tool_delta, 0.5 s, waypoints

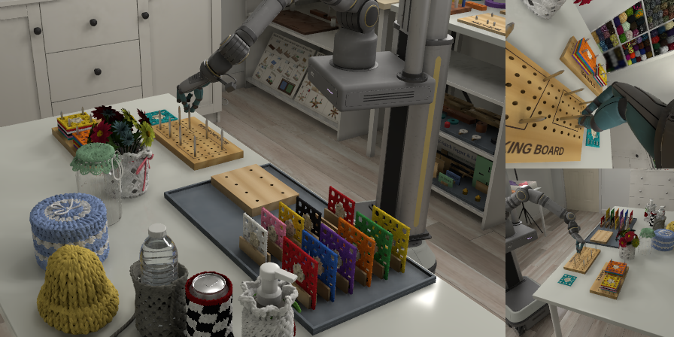R -165 737 1808, -12 95 27, -98 -8 -16, 0, tips 12 29 105, 14 44 106, 5 37 59. Base. Camera 828, 1 45 89, 100 -1 0

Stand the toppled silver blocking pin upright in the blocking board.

R502500508t500504500i500500499m500500500 B500500500
